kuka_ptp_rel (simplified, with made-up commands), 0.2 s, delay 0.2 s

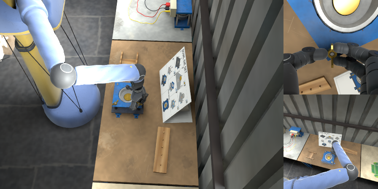R joints 87 68 -115 97 -62 -5 65, 658 -579 96, 1 0 -100, 59 81 0, 9, tips 0 -17 158, 15 13 160, -15 15 160. Torso joints 929. Base. Camera 677 -1592 1811, 0 54 -84, 100 -1 -1

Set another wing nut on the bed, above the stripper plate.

PTP_REL {A1 1.63, A2 0.13, A3 -0.94, A4 0.58, A5 -0.53, A6 0.40, A7 0.44}
GRIP(23.5)
SET_thumb({thumb_x 0.0, thumb_y -6.4, thumb_z 0.1})
SET_index({index_x 0.0, index_y 7.8, index_z -0.3})
SET_middle({middle_x 0.0, middle_y 7.4, middle_z -0.1})
SET_torso({t1 1.2})
